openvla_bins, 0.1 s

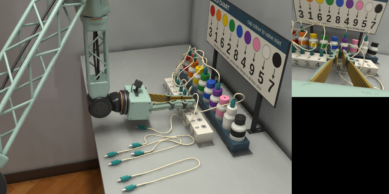R 159 17 1283, 96 -1 27, 24 52 -82, 14. Base. Camera 1630, -1 -84 -54

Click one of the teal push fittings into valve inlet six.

128 131 130 128 128 128 1 128 128 128
